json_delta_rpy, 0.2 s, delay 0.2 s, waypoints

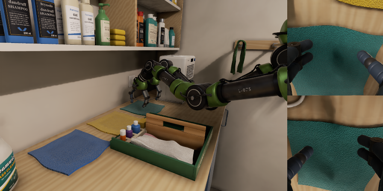R 755 -287 64, 9 1 -100, -99 -8 -9, 71, tips 0 -45 145, 12 43 147, -12 44 147. L 764 -123 64, 9 0 -100, 99 -5 9, 71, tips 0 45 146, 12 -43 147, -12 -44 147. Base. Camera 300 739 386, 43 -86 -27, -89 -45 2

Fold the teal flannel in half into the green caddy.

{"right": {"position": {"x": 7.6, "y": -1.0, "z": -34.3}, "rotation": {"roll": -0.5, "pitch": 5.6, "yaw": -0.6}, "thumb": {"thumb_x": 0.0, "thumb_y": -0.3, "thumb_z": 0.0}, "index": {"index_x": 0.0, "index_y": 0.4, "index_z": 0.0}, "middle": {"middle_x": 0.0, "middle_y": 0.4, "middle_z": 0.0}}, "left": {"position": {"x": 8.6, "y": -1.1, "z": -34.4}, "rotation": {"roll": -0.2, "pitch": 5.2, "yaw": -0.1}, "thumb": {"thumb_x": 0.0, "thumb_y": 0.6, "thumb_z": 0.0}, "index": {"index_x": 0.0, "index_y": -0.3, "index_z": 0.0}, "middle": {"middle_x": 0.0, "middle_y": 0.2, "middle_z": 0.0}}, "base": {"forward": 0.3, "left": -0.2, "turn_left": 0.0}}
